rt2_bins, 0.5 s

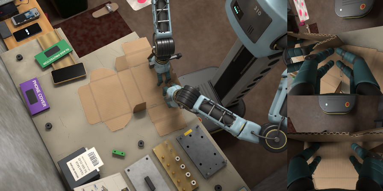R 425 -18 17, 0 0 -100, -2 100 0, 76, tips 19 -45 131, 19 47 131, -19 46 131, -19 -46 131. L 425 101 31, 1 -44 -90, -1 90 -44, 2, tips 19 9 131, 19 -9 131, -19 -10 131, -19 10 131. Base. Camera 745 471 1114, -18 -35 -92, -93 35 5

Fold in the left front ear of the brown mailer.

0 128 128 128 128 128 128 74 129 127 127 128 128 128 128 128 128 128 128 128 56 146 135 128 128 128 250 128 128 128 128 128 128 128 128 128 128 128 128 128 128 128
